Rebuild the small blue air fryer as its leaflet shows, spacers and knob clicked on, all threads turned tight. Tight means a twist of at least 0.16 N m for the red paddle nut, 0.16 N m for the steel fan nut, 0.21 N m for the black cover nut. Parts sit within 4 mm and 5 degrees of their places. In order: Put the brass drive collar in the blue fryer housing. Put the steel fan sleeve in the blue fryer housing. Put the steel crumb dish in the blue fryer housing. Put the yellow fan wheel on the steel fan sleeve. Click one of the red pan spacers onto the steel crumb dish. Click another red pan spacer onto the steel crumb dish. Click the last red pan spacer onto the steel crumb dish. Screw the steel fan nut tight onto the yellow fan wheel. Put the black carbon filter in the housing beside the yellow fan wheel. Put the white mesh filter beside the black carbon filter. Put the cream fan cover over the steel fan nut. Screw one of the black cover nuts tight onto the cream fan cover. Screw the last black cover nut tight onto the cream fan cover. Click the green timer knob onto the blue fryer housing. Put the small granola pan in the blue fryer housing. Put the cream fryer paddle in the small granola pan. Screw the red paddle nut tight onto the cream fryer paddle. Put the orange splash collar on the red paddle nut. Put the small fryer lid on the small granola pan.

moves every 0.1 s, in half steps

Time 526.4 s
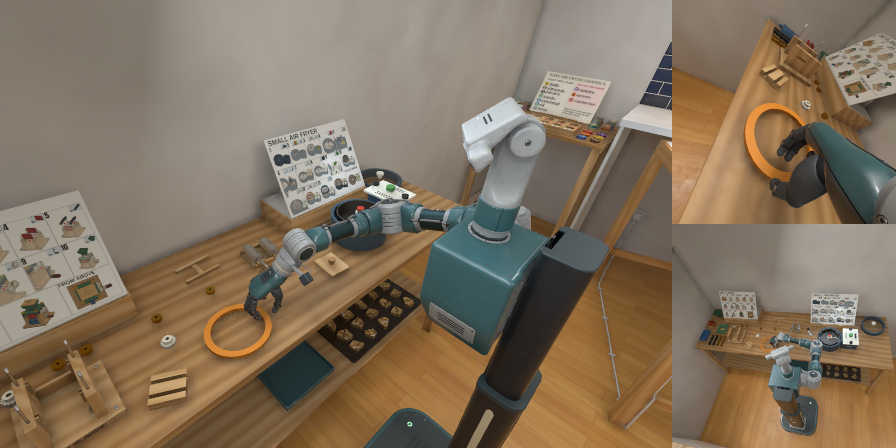C534 R464694420500600500410500457033t515523624i523570625m506571625r490540566l479539560e553645479

R503524501
R503532501502500499500
R502532499
R501526497
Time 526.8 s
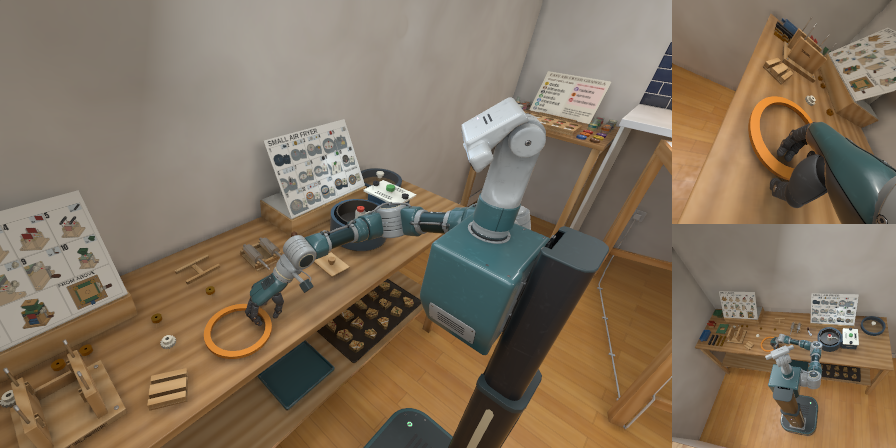C534 R465700420500600500410500457033t515523624i523570625m506571625r490540566l479539560e554648478

R501518497
R501510497
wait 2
Rt500502500i500499500m500497500
Rt500504500i500496500m500495500
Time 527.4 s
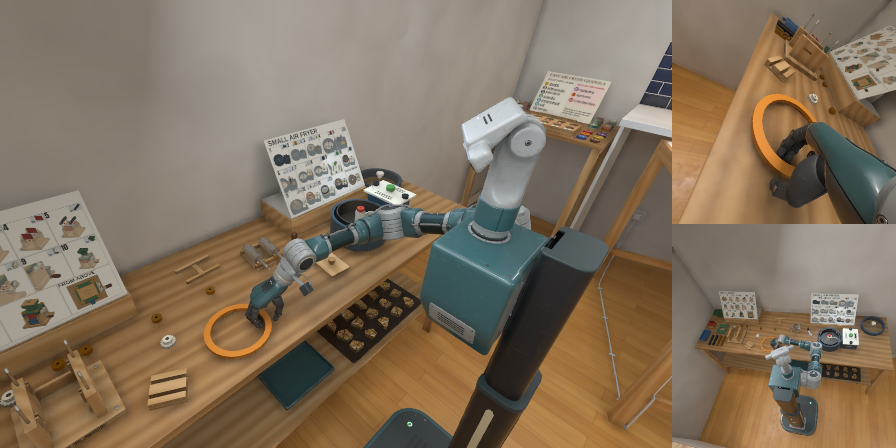C534 R465702420500600500410500457032t515523624i523570625m506570625r490540566l479539560e554650477

Rm500495500
Rt500504500i500496500m500495500
Rt500504500i500496500m500495500
Ri500496500m500495500
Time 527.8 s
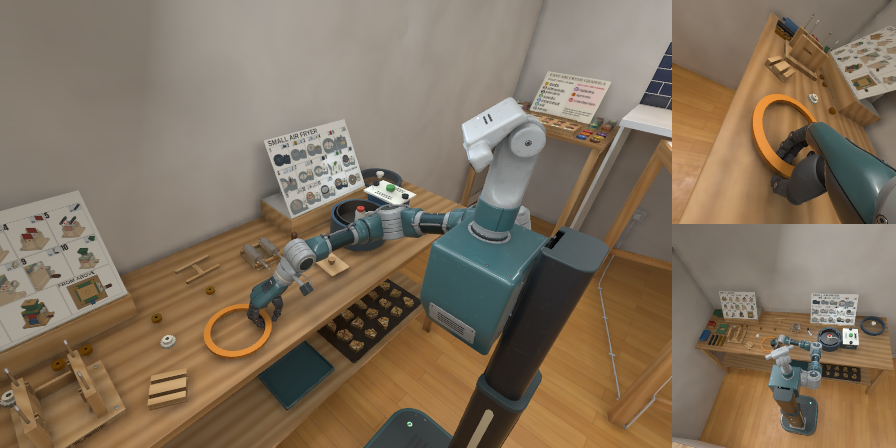C534 R465702420500600501410500457022t515527624i523565625m506564625r490540566l479539560e554650477

Rt500504500i500496500m500495500
Rt500504500i500496500m500495500
Rt500504500i500496500m500495500
Rt500499500i500496500m500500499
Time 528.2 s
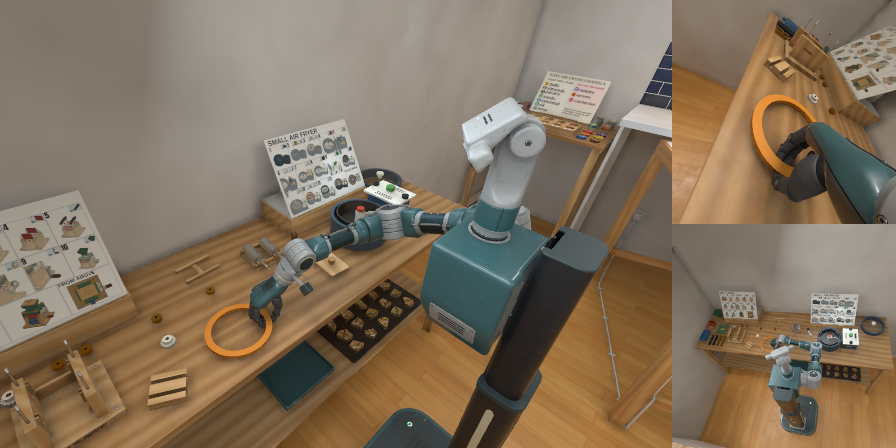C534 R465702420500600500410500457015t515530625i524560625m506560626r490540566l479539560e554650477

Ri500496500
Rt501507498i500499499m500496498
Rt502519495i499494498m500490497r500500498l500500498
Rt503529490i498490496m499486495r500500497
R502496499t503530488i498488495m499485493l501500497
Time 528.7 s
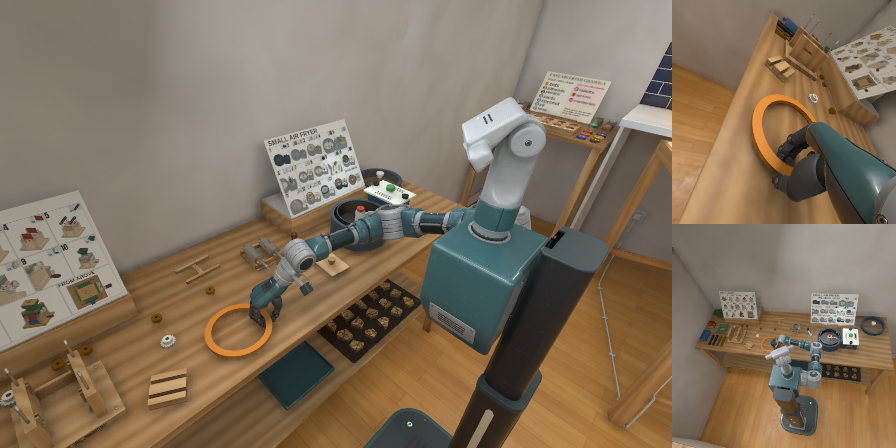C534 R465702420500600500410500457012t515532624i524559625m506559626r490540564l479539558e554650477

R501482497i498487495r500500497
R499460498t503528489r500500497l501500498e495476509
R501432497m498484492l500500498e490460513
R501410497r500500497l500500498
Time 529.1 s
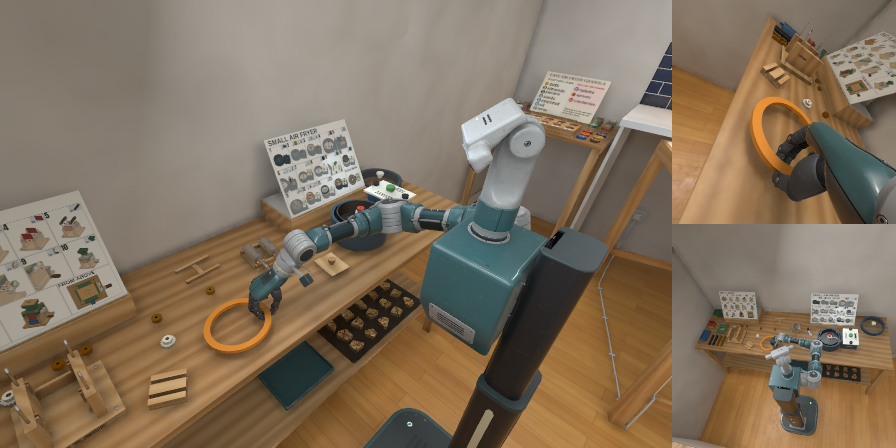C534 R465692420500600501410500457012t515533624i524559625m507559626r490540561l479540555e553645479

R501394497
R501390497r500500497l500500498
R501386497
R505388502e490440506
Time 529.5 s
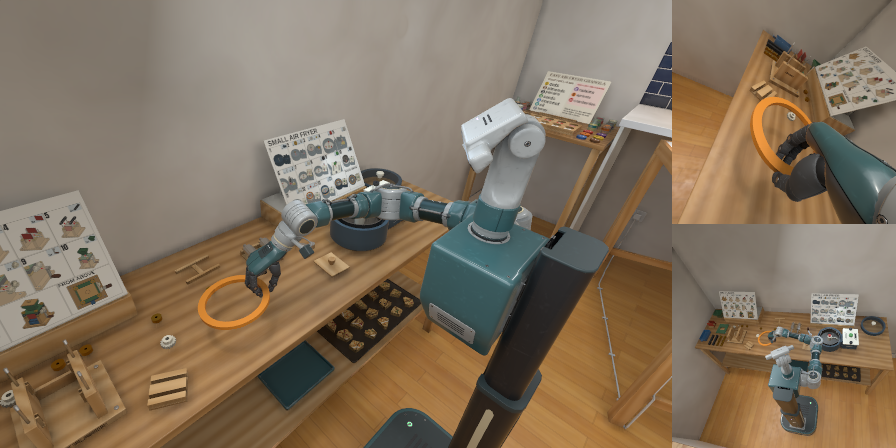C534 R465669420500600501410500457012t515533624i524559625m507559626r491540558l479540553e551634481

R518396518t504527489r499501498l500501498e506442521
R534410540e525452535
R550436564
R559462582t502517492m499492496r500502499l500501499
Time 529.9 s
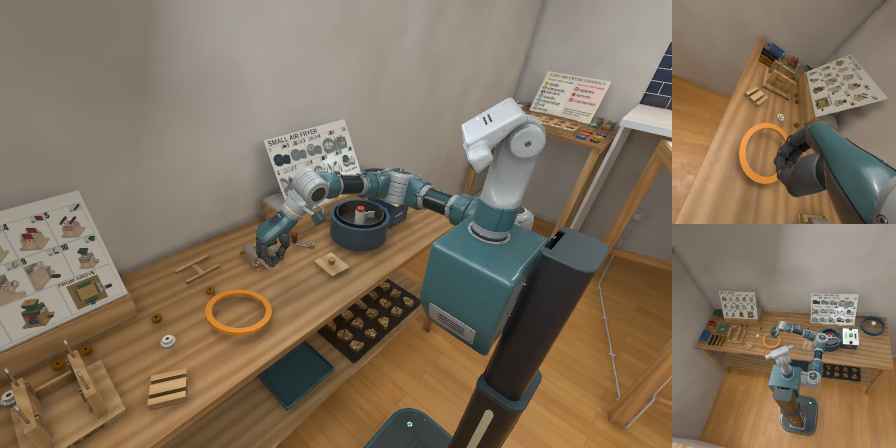C534 R472653431500600501410500457000t516546620i523553623m506549621r490541557l478541551e556624488

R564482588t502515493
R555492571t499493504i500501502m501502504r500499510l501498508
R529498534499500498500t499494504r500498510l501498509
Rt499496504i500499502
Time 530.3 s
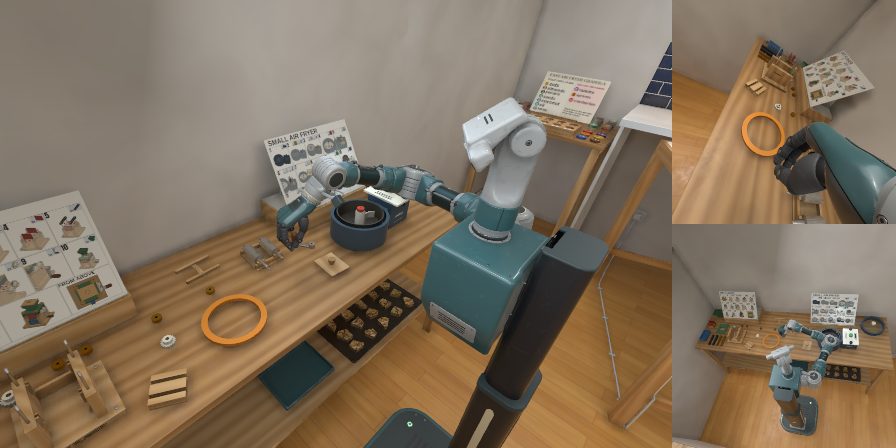C534 R482651443500600500410500457000t516541623i523554625m506550625r490540565l479539559e568625497

Rt499501502i500497501
R498500496500500500500t499501500i500499500m500499500
R490502491t499498499i500502499m500502500
R473508481t499490500i501509500m500510500
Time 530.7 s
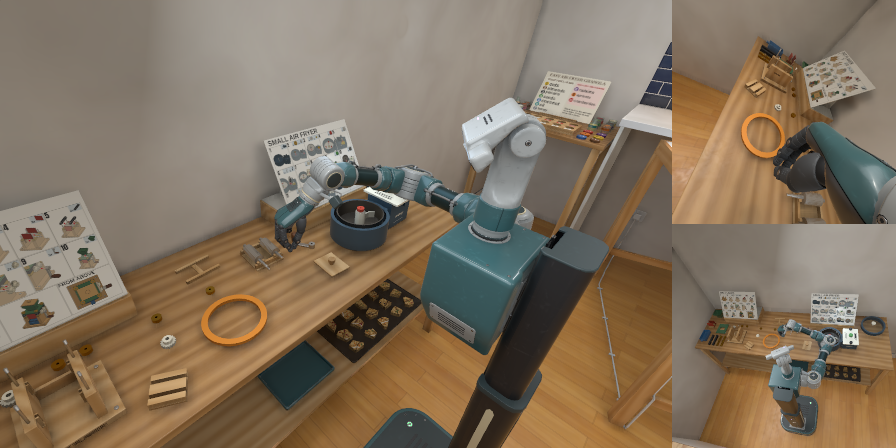C534 R480651442500600500410500457000t516541624i523554625m507552625r490540566l479539560e567625496

R450520466t499483500i500515500m501517500
R435530457t500484500i500515500m500518500
R431542452
R435556457i500505500m499505500
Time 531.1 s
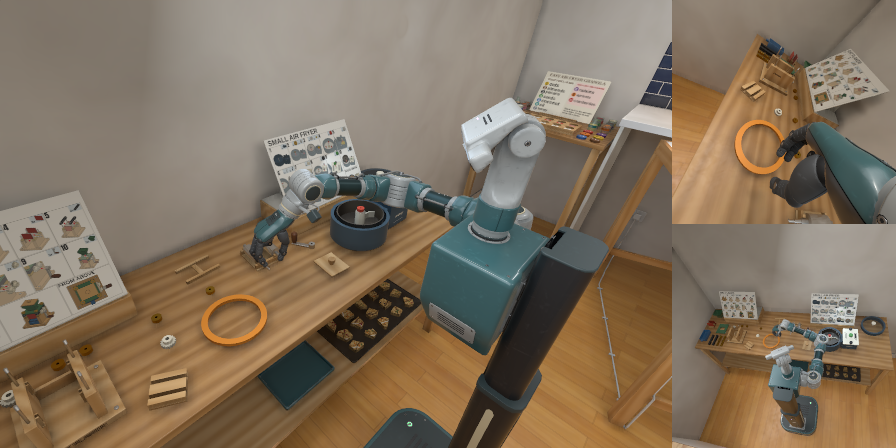C534 R466658433501600500410500457031t515524624i524570625m507570625r490540566l479539560e557627488

R450574466t500498500
R468590479
R485596489e498546484
R496596495e505542491
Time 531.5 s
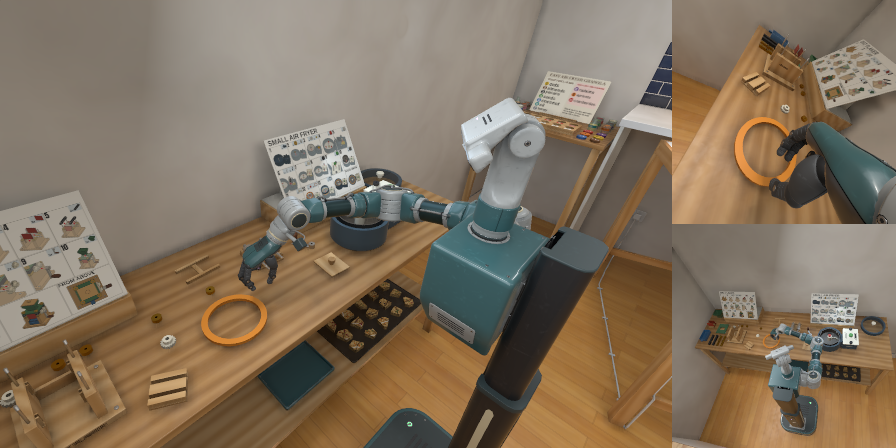C534 R460677430501600500410500457033t515523624i524571625m506571625r490540566l479539560e552636481

R501586497e508542493
R502574499
R502556499
R500540500
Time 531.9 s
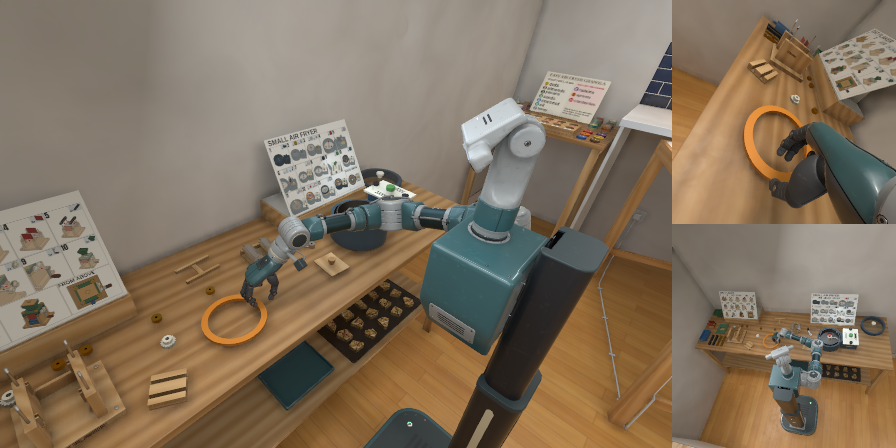C534 R460692430500600500410500457033t515522624i524571625m506571625r490540566l479539560e554644480

R499522498
R501508497
hold
hold
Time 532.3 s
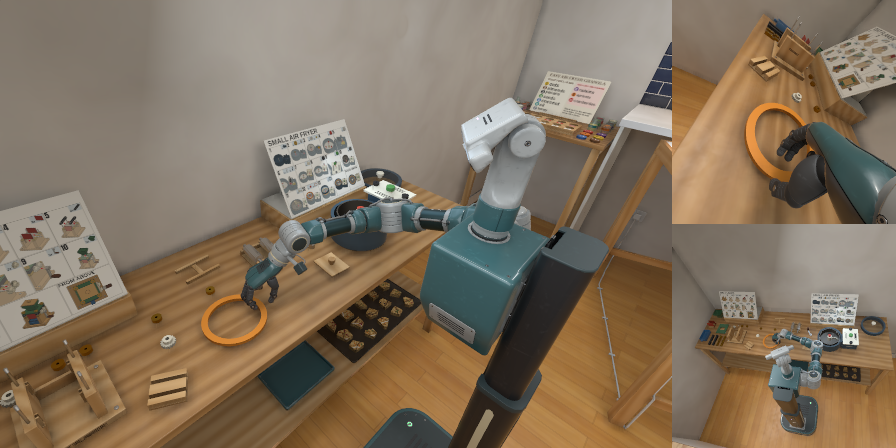C534 R460694430500600500410500457033t515522624i524571625m506571625r490540566l479539560e554645479

R501516497
R499534498
R499538498502500499500
R500528500
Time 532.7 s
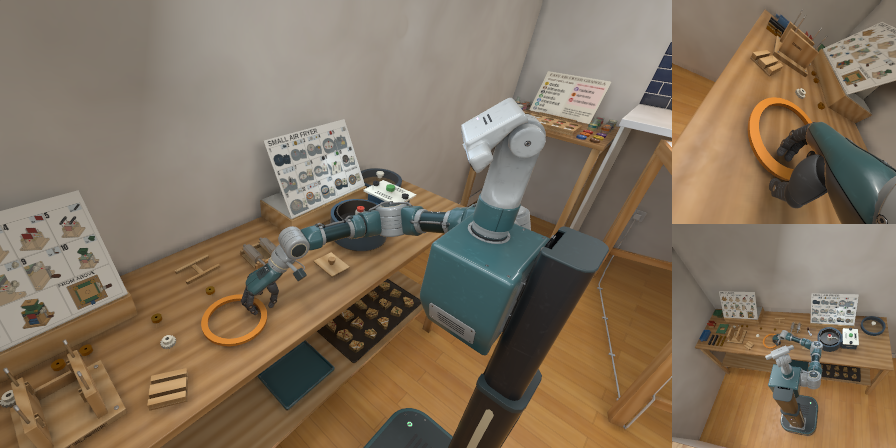C534 R460700430500600500410500457033t515522624i524571625m506571625r490540566l479539560e554648478

R502516499
R502506499
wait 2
Rt500505500i500495500m500495500
hold
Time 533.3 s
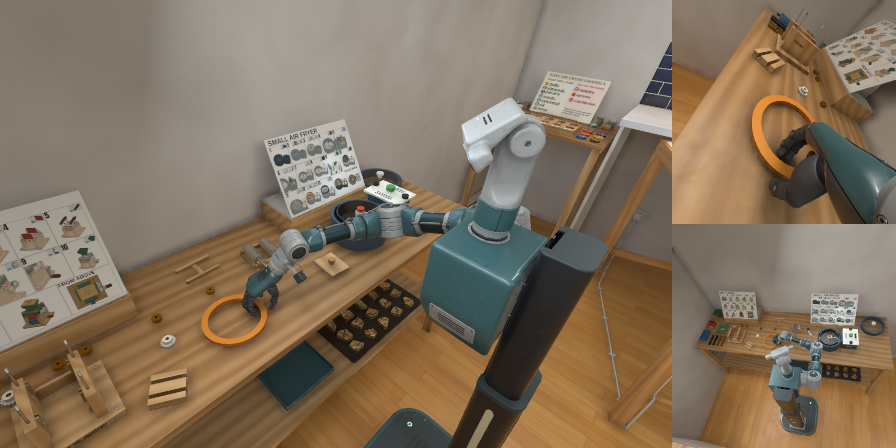C534 R460701430500600501410501457032t515523624i524570625m506570625r490540566l479539560e554649478

Rt500505500i500495500m500495500
Rt500504500i500495500m500495500
Rt500503500i500495500m500495500
Rt500504500i500495500m500495500
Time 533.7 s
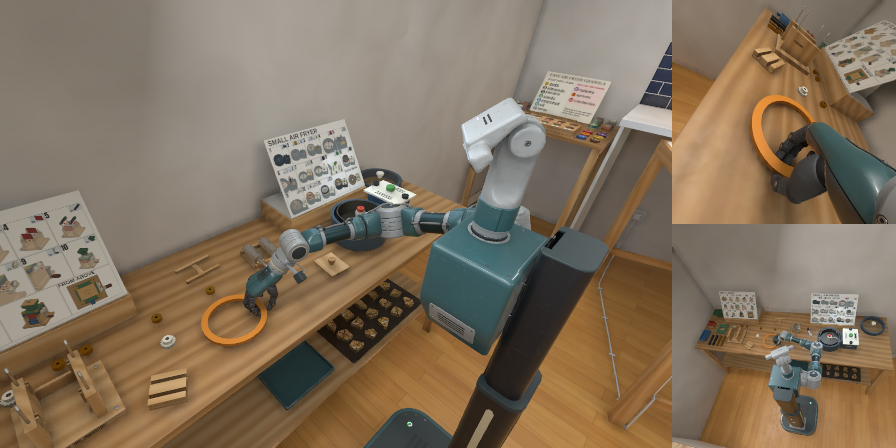C534 R460701430500600501410500457019t515529624i524563626m506563625r490540566l479539560e554649478

Rt500504500i500495500m500495500
Rt500504500i500495500m500495500
Rt499500500i500498500m500499500
Rt501510497i499495498m500496498r500500499l500500499
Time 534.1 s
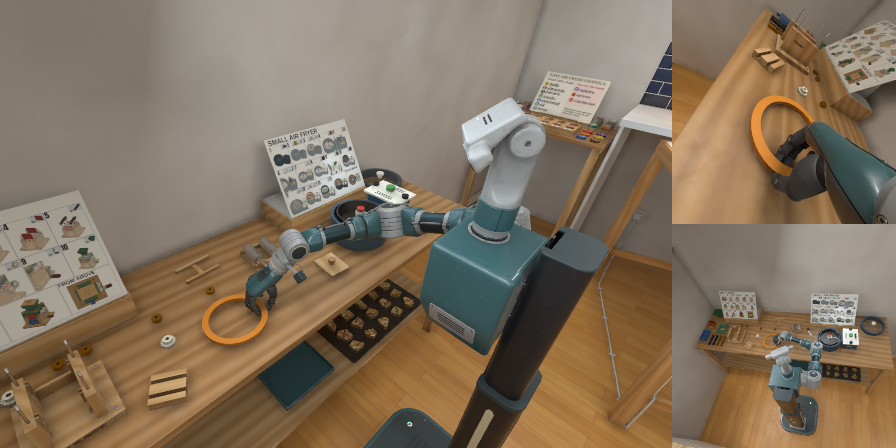C534 R460701430500600501410500457014t515531625i524559626m506559626r490540566l479539560e554649478

Rt502521492i498491496m499491495r500500497l500500497
Rt503529488i497487494m499487493
R501490497t503527489r500500497
R501472497i498486495m500487494r500500497l501501497
R501448497
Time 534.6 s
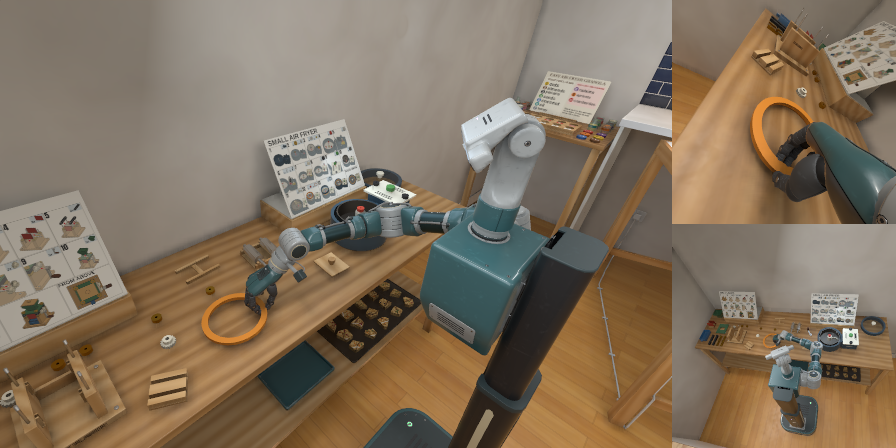C534 R460699430500600500410500457011t515533624i523559625m506559625r490540562l479539556e554648478

R501424497r500500497
R501406497i497485494m498486493r500500497l500500498e491450515
R501394497e488440513
R501390497r500501497l500500498
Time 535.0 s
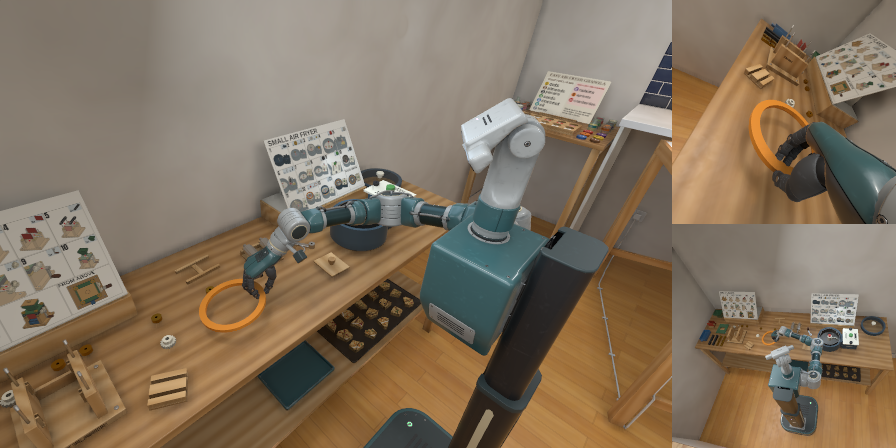C534 R460681430500600501410501457011t515534623i524560626m506559626r490540559l479540553e553638481

R503388497
R512394508
R526402526r500501499l500501499
R541424548
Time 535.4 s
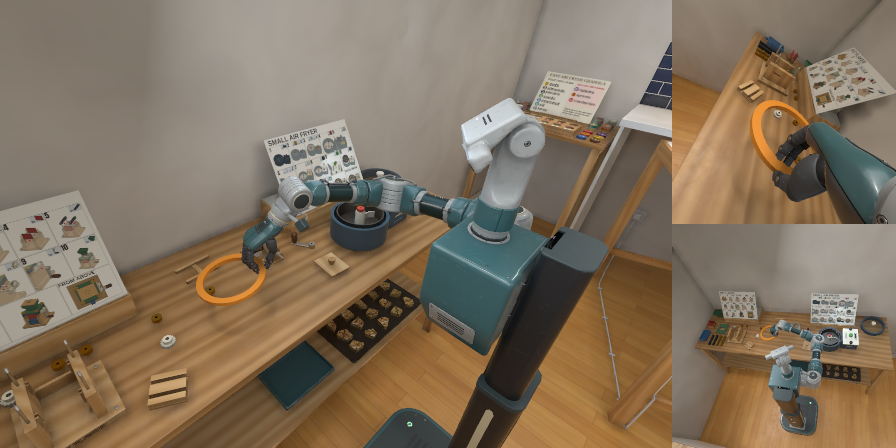C534 R462659432500600501410501457011t515534623i524560626m505559626r490541557l479540552e553628484

R558448567e553482552
R566470579r499501499l500501499e569492558
R570484582e577500557
R570494582
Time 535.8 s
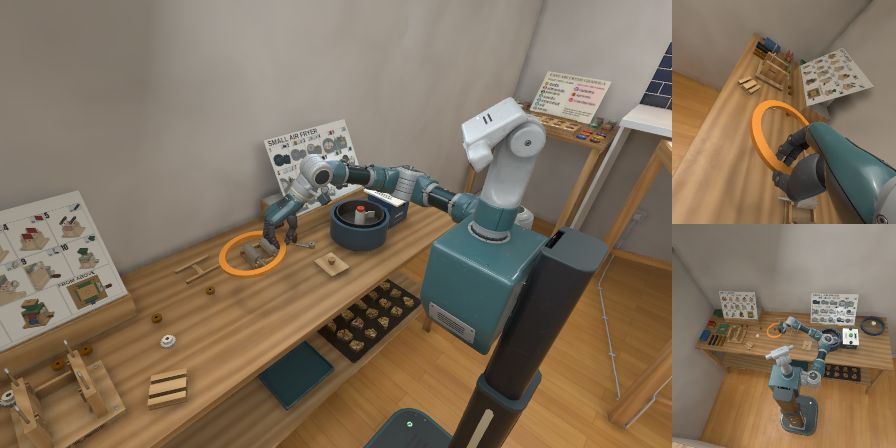C534 R475651448500600501410500457011t515534623i524560626m505559626r490542556l478542551e566625496

R570500582
R570500582
R569500580
R569500580t502524490r500501500
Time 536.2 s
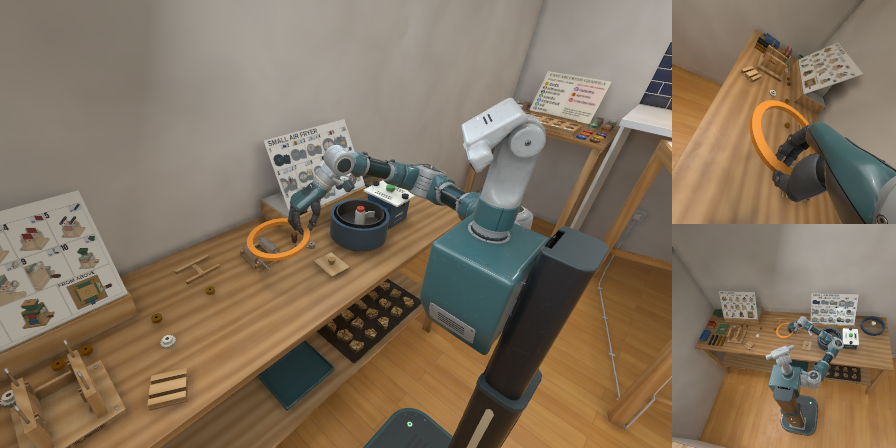C534 R490651466500600501410500457011t515534623i524560626m505559626r490542556l478542551e584628504

R569500580e583504524
R568498582e584502520
R568498582e580500515
R570498582497500499500
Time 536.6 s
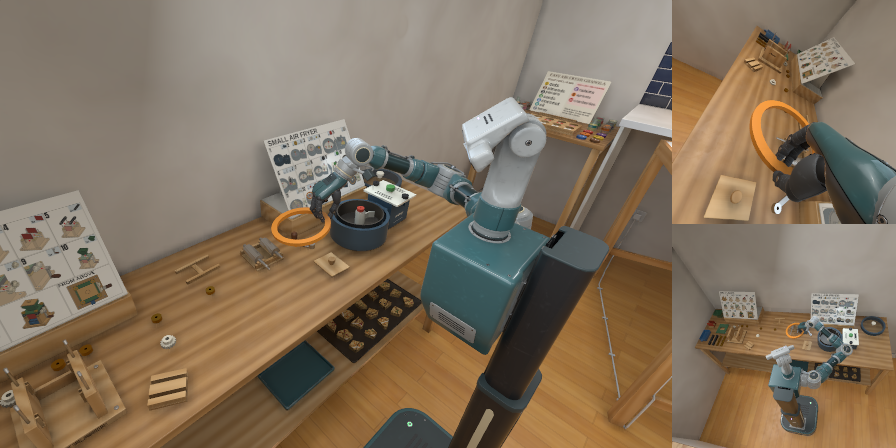C534 R505651484500600500410500457011t515534623i524560626m505559626r490543556l478542551e601628509

R569498580
R569500580
R569500580
R568498582
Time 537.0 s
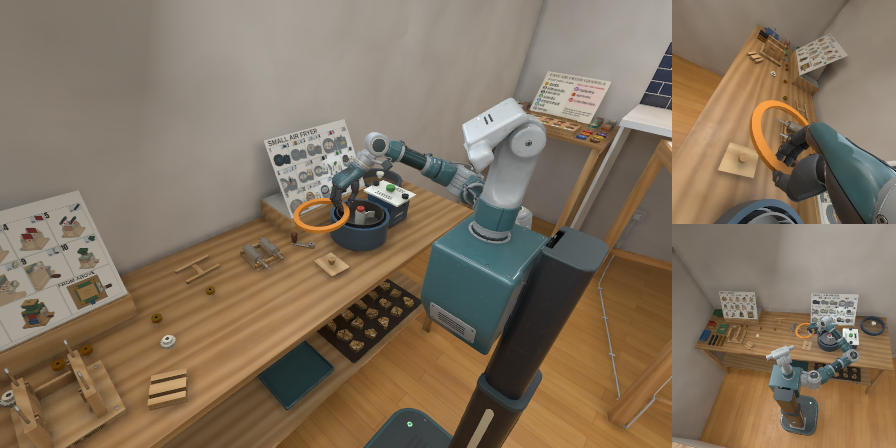C534 R519651501500600499410500457011t515534623i524560626m505559626r490543556l478542551e616629509

R570498582e557492496
R570498582e554488495
R570498582
R567500581
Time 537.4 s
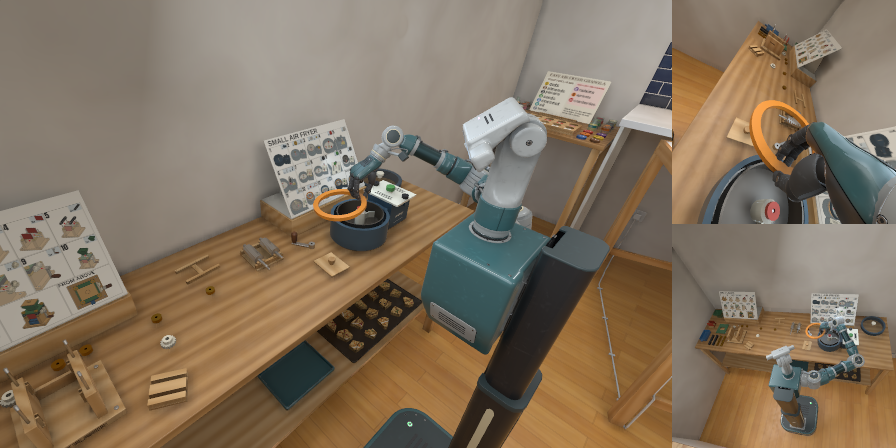C534 R534651519500600499410500457011t515534623i524560626m505559626r490543556l478542551e627627508

R569504580
R568512578
R565524575
R553538561
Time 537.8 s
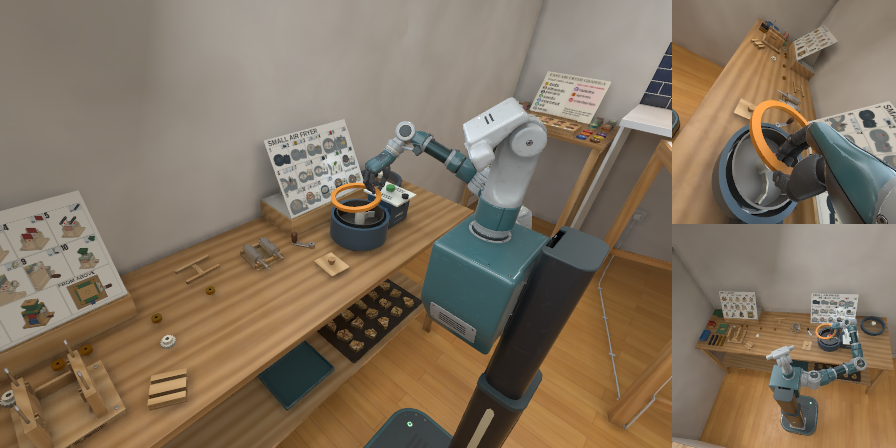C534 R548654536500600499410500457011t515534623i524560626m505559626r490543556l478542551e633627507

R535554540
R516556519t502524491i497484493m500485492
R507546506
R502528499
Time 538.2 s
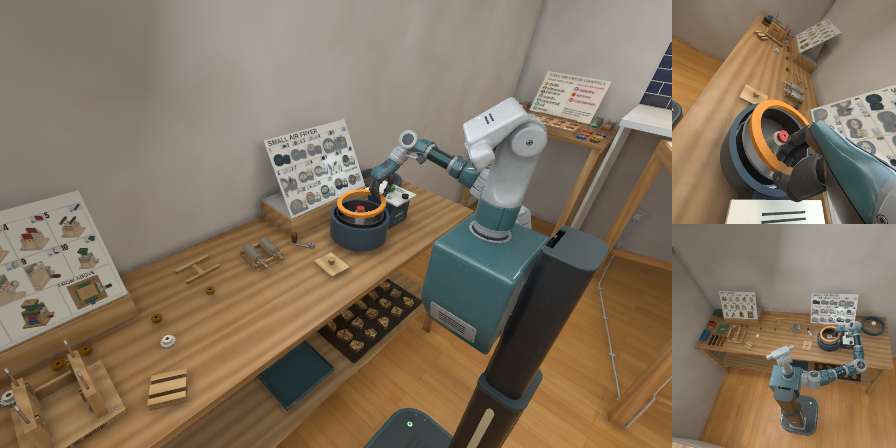C534 R553665542501600499410500457011t515534624i523559625m506559625r490543556l478542551e635631506

R501512497
hold
hold
hold
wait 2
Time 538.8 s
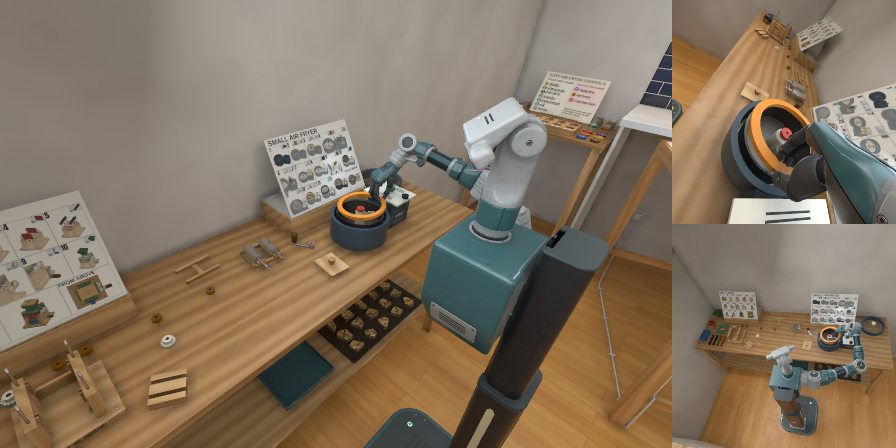C534 R554667543501600499410500457011t514533624i523559625m506559625r490543556l478542551e635631506

R500496494e501492502
hold
hold
R498498496
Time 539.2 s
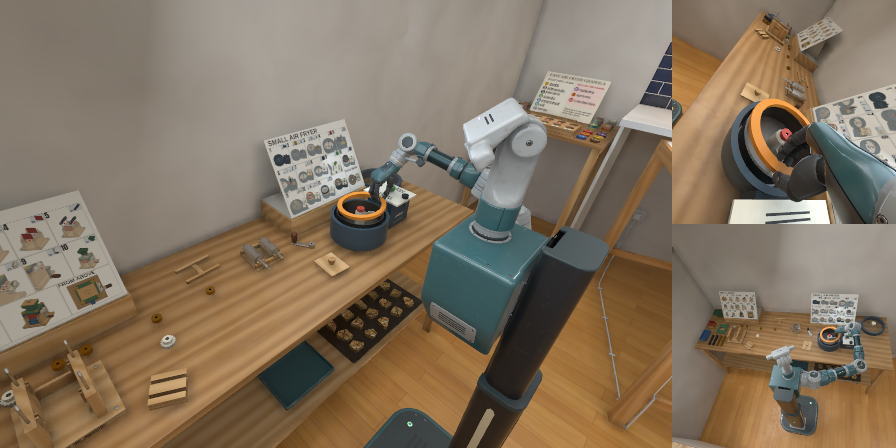C534 R553666542501600499410500457011t514533624i523559625m506559625r490543556l478542551e636630506

hold
hold
R502496495504500498500
R503496497506500498500
R503500497
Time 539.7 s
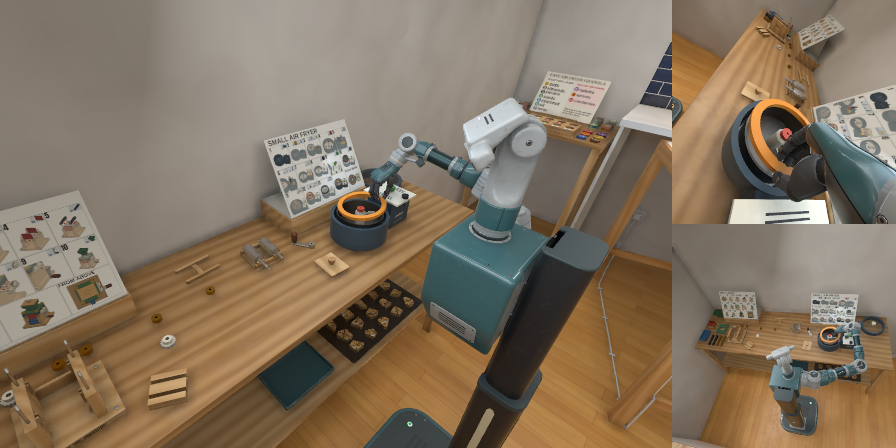C534 R554666542502600501410502457011t514533624i523559625m506559625r490543556l478542551e636630506

R500506496502500499500
R500510496
R498508496
R496506495
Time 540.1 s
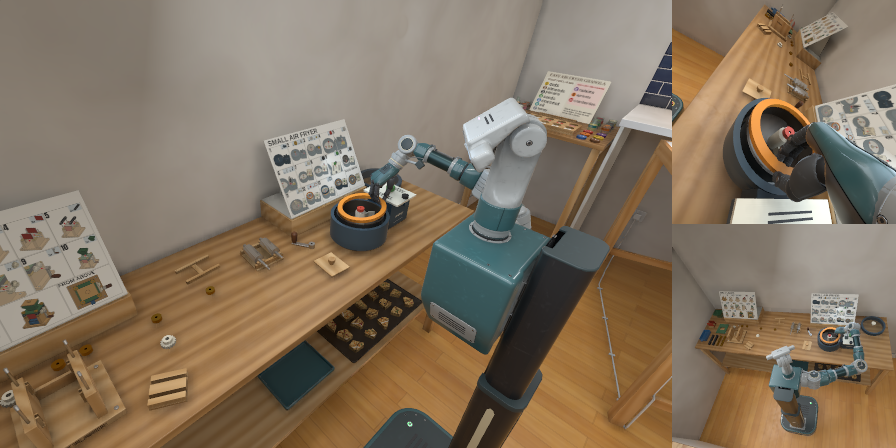C534 R554668542502600502410503457011t514533624i523559625m506559625r490543556l478542551e636630506

R493502494
R491500493
R493500492t504525490i499486494
R495502493499500503500
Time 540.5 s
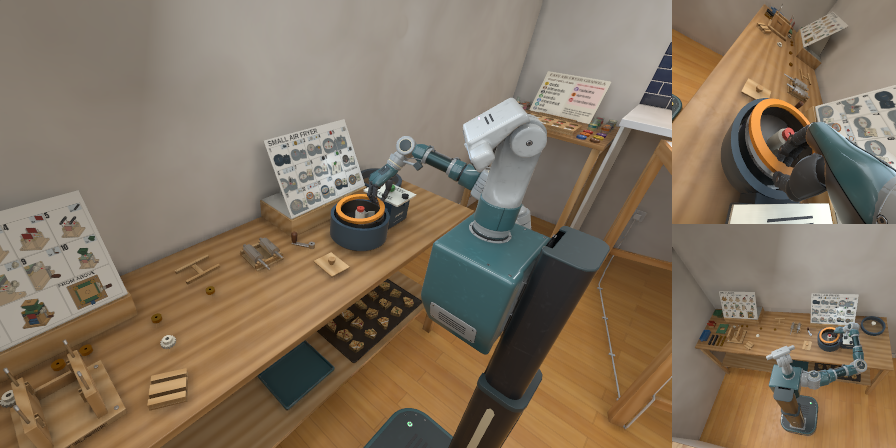C534 R552669541502600502410503457011t515533624i523559625m506559625r490543556l478542551e636631506

R498506496497500503500
R501508497498500505500
R501510497497500508500
R501508497497500508500
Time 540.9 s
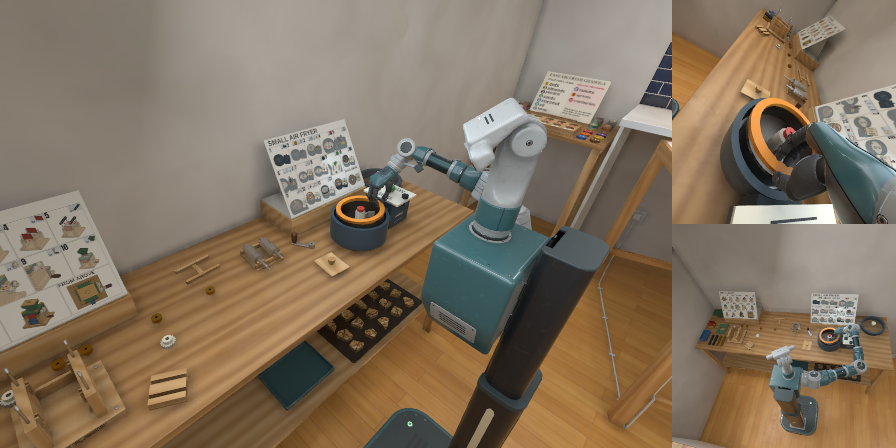C534 R552671541499600500410499457011t515533624i525558625m506559625r490543556l478542551e637632506

R503508497497500508500
R503510497497500508500
R504510498497500508500
R504508498497500508500
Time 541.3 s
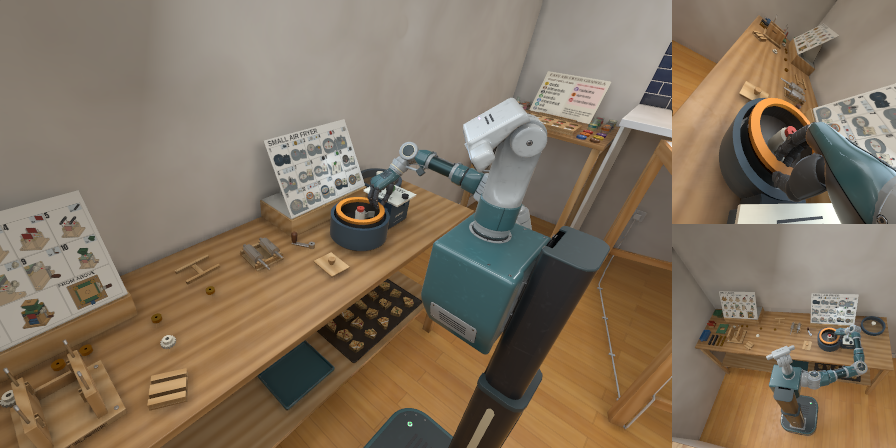C534 R553673542493600497410493457011t515533624i525558625m506559625r490543556l478542551e638633505

R504508498498500505500
R504504498
R502502499499500503500
hold
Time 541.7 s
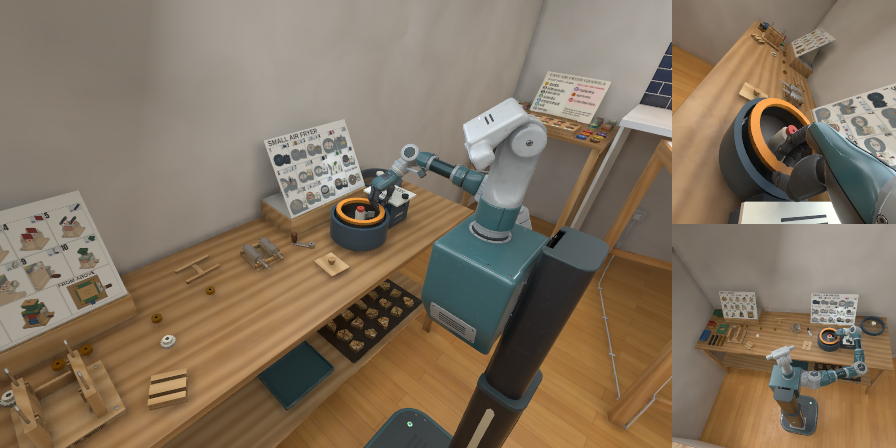C534 R553674542491599496410490457011t515533624i525558625m506559625r490543556l478542551e639634504

hold
Rt503520493i497489496m499488494
Rt501508498i499496499m500495498
Rt500499500i500501500m500501500
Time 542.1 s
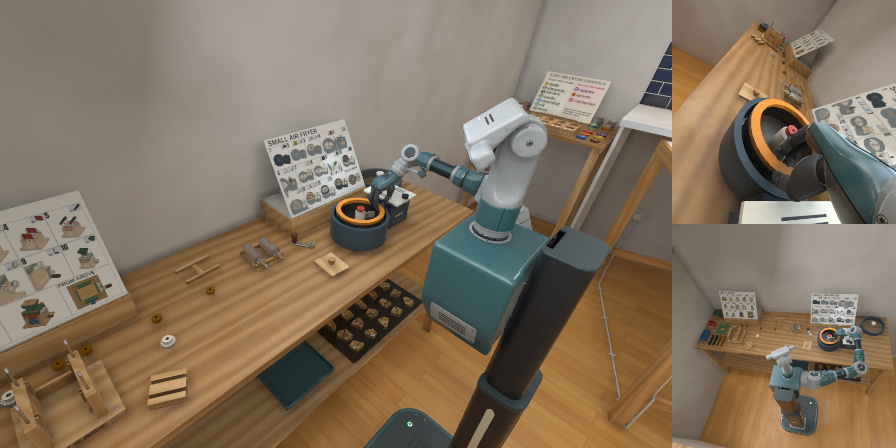C534 R553674542490599496410490457011t515533624i524559625m506559625r490543556l478542551e639634504

Rt500499500m500501500
Rt500498500i500501500m500502500
R500500496t500498500i500502500m500502500
R500498496502500499500t500495500i500505500m500506500r500500501l500500501
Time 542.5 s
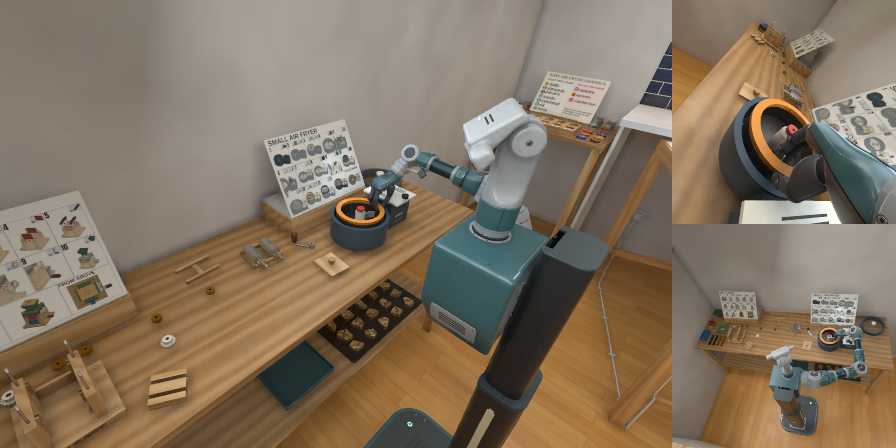C534 R553675542490599496410490457016t515531624i525561626m507562626r490543556l478542551e639634504

Rt500495500i500506499r500498504l500498504
Rt500497501i499504500r500499503l500499503
Rt500499500r500498506l501498505
Rr500499505l500500503
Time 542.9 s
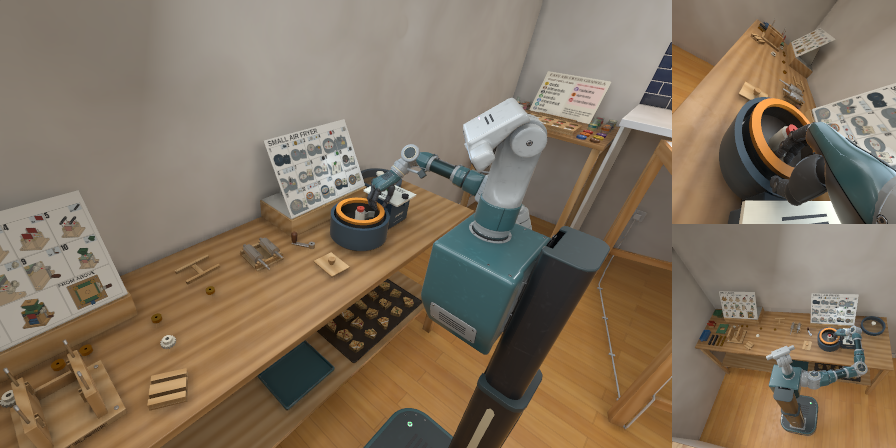C534 R553675542491600497410490457026t515526624i524567625m507567626r490541560l478540554e639634504

R501486497r500500504
R500470496r500500502l500500502
R500448496500500500500r500500502
R500434496
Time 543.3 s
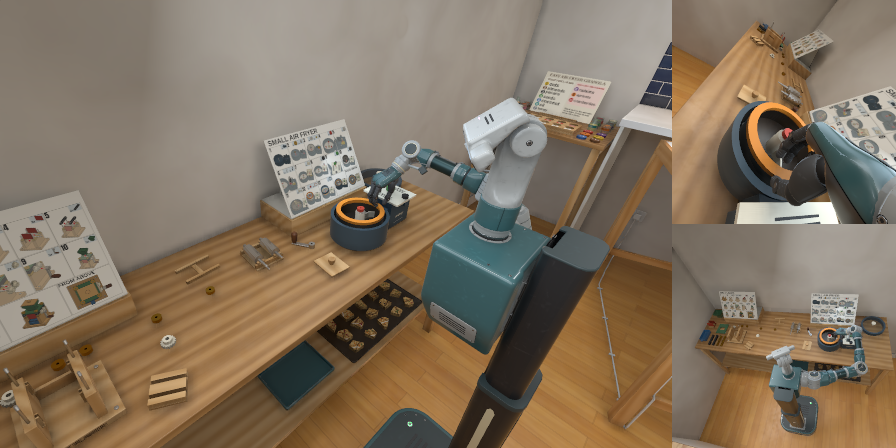C534 R553669542491600496410490457026t515526624i524567625m507567626r490541564l478540558e639633505

R499432498r500500502l501500501
R498442496
R498466496
R500486496l500499501
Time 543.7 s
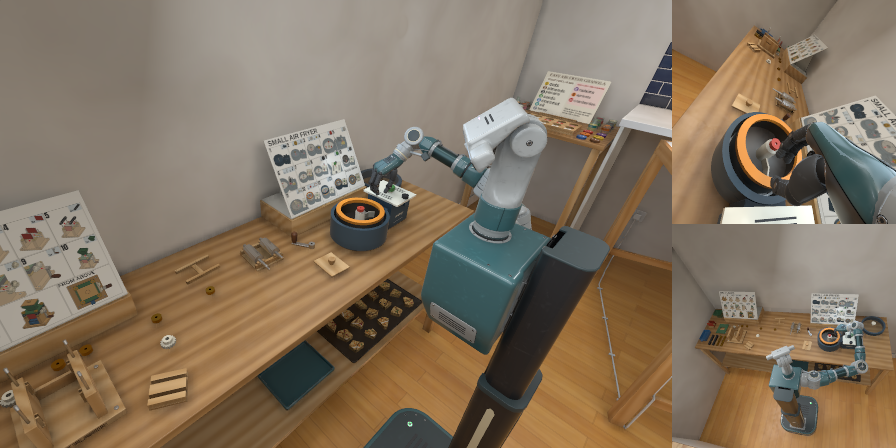C534 R553658542491600496410490457026t515526624i524567625m507567626r490540566l479540559e637630506

hold
hold
hold
B501497500
B503492500
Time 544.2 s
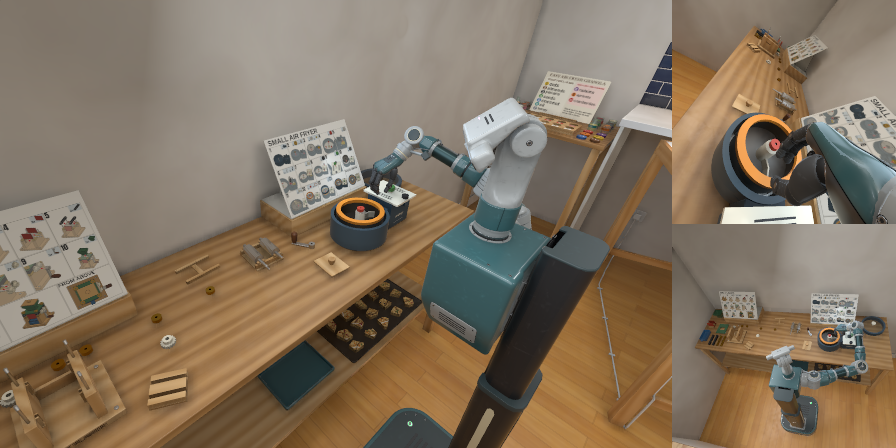C534 R553657542491600497410490457026t515526624i524567625m507567626r490540566l478539560e638630506

B505485500
B508478500
B510471500
B512466500
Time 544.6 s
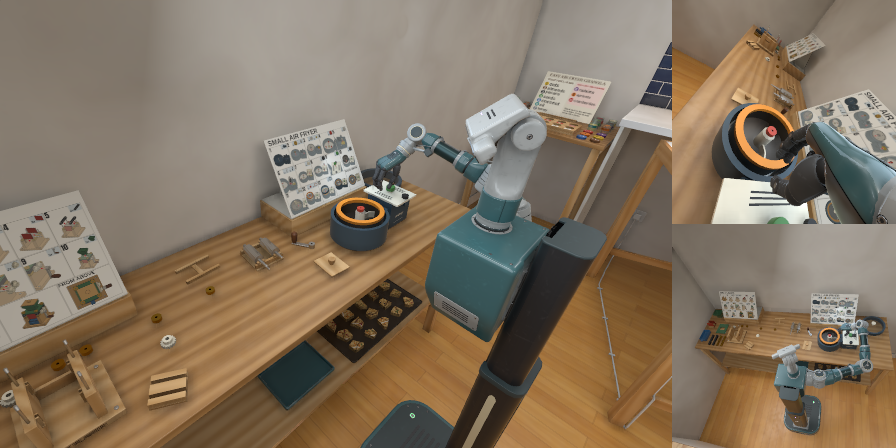C534 R558658552491600496410490457026t515526624i524567625m507567626r490540566l478539560e641630514

B513462500
B515458500
B516455501
B517453501
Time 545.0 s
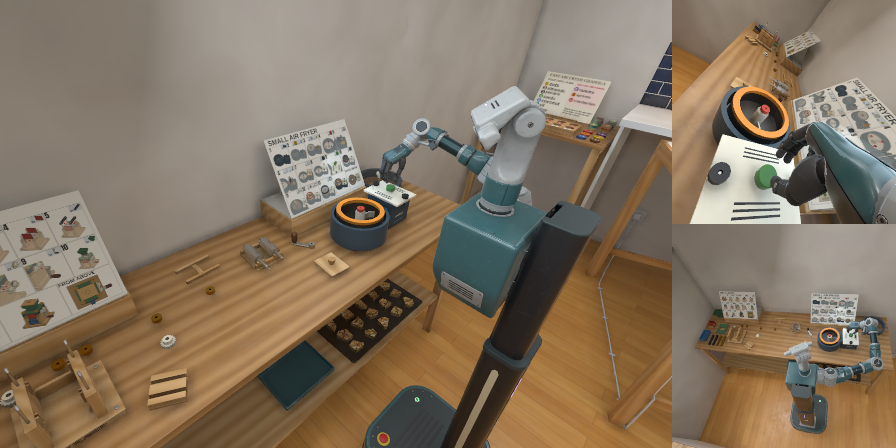C534 R565658569491600496410490457026t515526624i524567625m507567626r490540566l478539560e649630531

B518451501
B518450500
B517451500
B517452500
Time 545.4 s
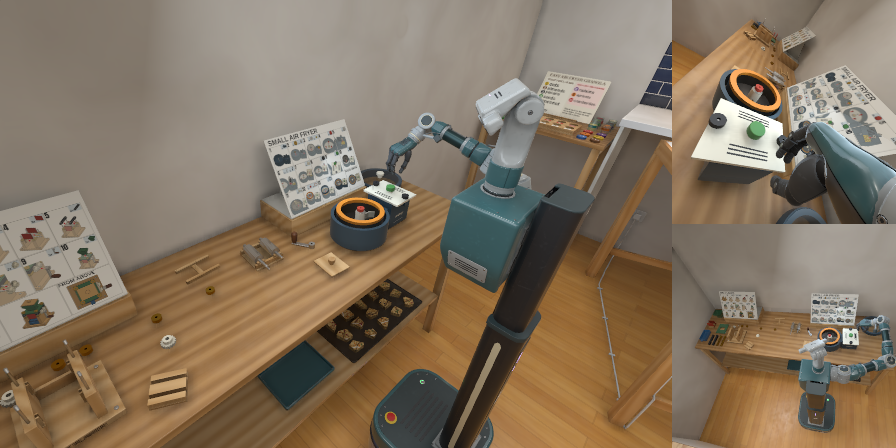C534 R575658589491600496410490457026t515526624i524567625m507567626r490540566l478539560e658630551

B516454500
B515457501
B514461501
B513466500
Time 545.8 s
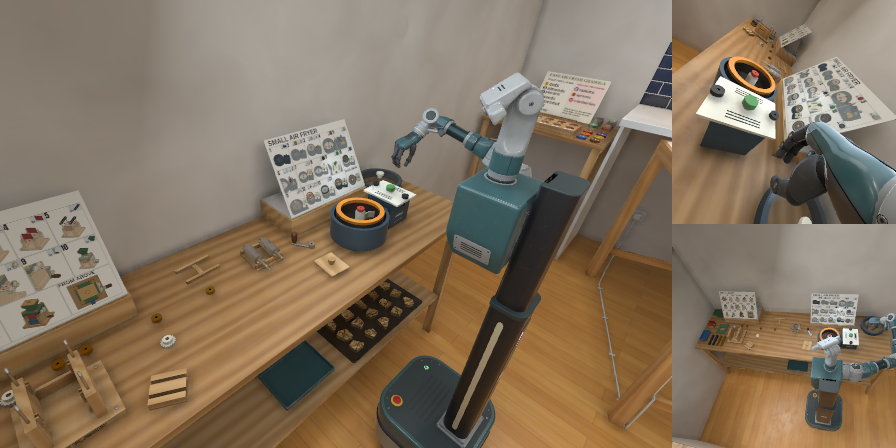C534 R582658606491600496410490457026t515526624i524567625m507567626r490540566l478539560e666629568

B511471500
B508476500
B506482500
B504489500
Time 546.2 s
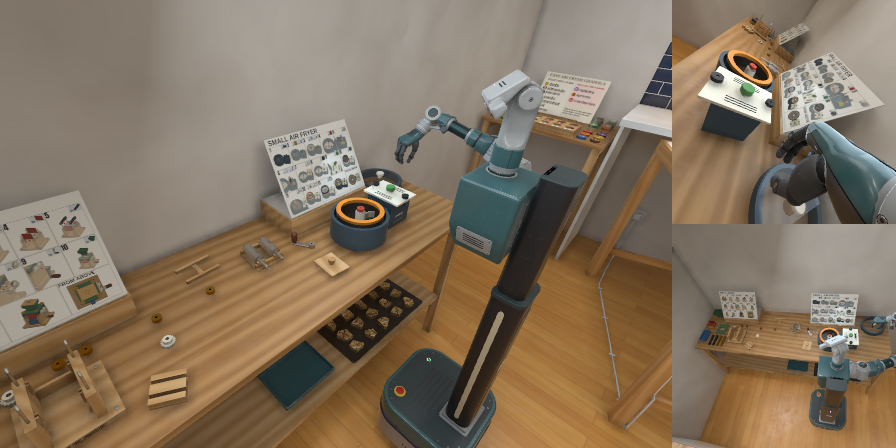C534 R586658615491599496410490457026t515526624i524567625m507567626r490540566l478539560e671629579

hold
hold
hold
hold
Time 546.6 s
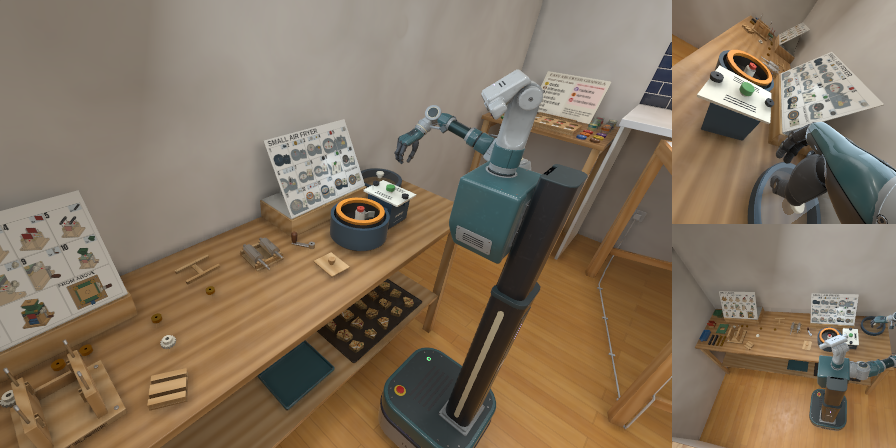C534 R586657615491600497410490457026t515526624i524567625m507567626r490540566l478539560e671629580

hold
hold
hold
hold
R489496511500508500500t500494501i500506500m500506500
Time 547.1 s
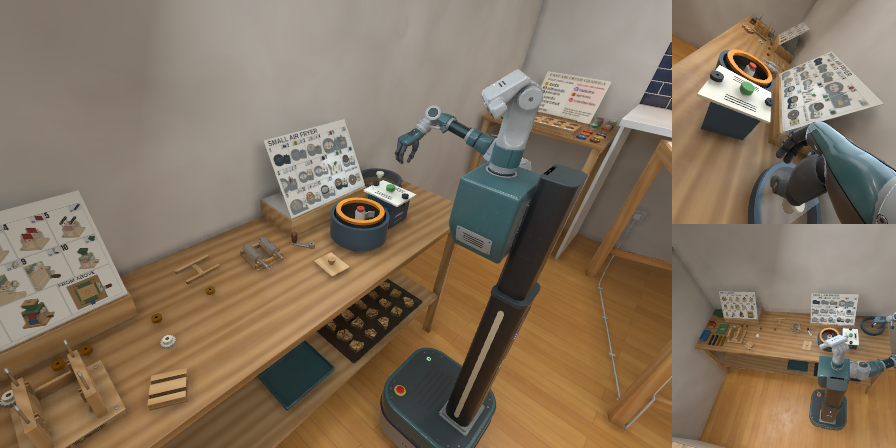C534 R586658615491600496410490457026t515526624i524567625m507567626r490540566l478539560e671630580

R480494525502516499500t500489501i500512500m500512500
R471494535501524497500t500487500i500514500m500514500
R470496538501532497500
R470496538501536497500
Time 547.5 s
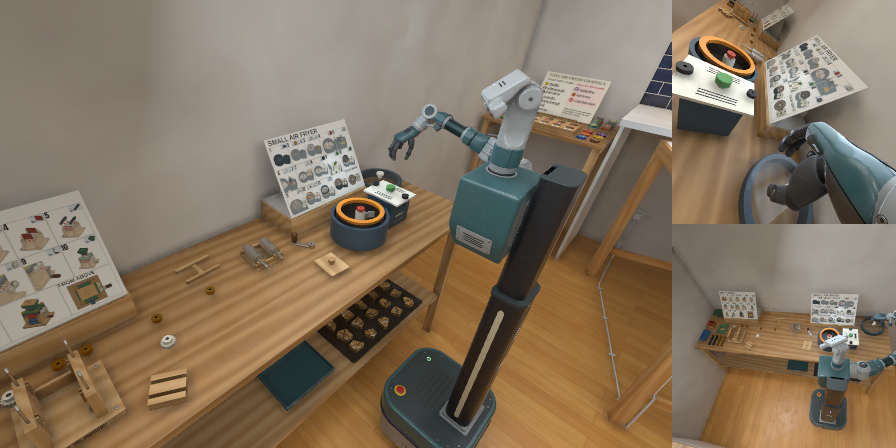C534 R581657623492600498404491472051t515514624i524580626m507580626r490540566l478539560e666629581

R473498535500538496500t500498500
R474498532500538496500
R473498530501538497500
R475500529501538497500
